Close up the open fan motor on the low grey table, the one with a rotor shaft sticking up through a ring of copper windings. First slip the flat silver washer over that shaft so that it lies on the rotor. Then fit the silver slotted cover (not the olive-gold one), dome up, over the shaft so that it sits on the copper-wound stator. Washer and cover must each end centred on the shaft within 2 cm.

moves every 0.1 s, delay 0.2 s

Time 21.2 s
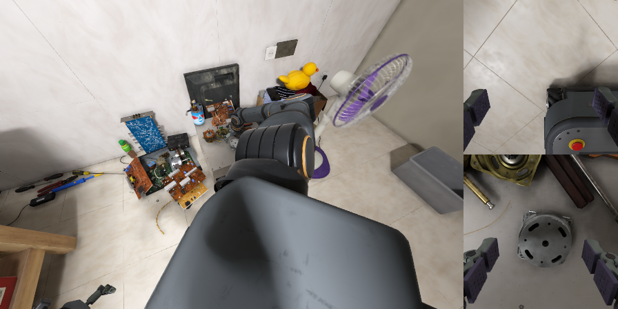C555 R505682406492598520593500538090e552578344 L395675217500600500538500592106e469625186

hold
R504506499500506500500
R507513498500512500500
R507520498500514500500
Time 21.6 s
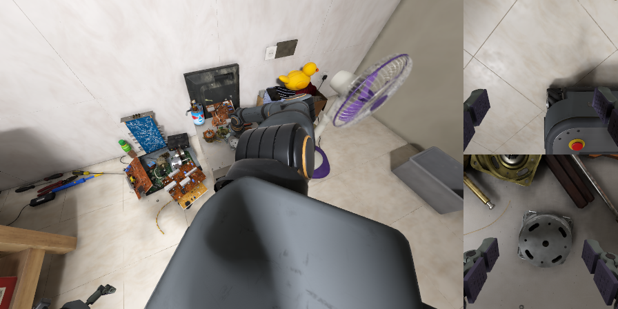C555 R505683406492598520593500538090e552578344 L395675217500600500538500592106e469625186

R504523499500512500500
R502523499500508500500
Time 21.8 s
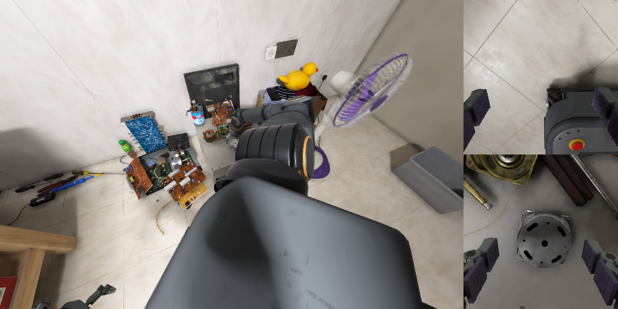C555 R506684406493598520594500533090e552581343 L395675217500600500539500592106e469625186

R500521499
R500514498
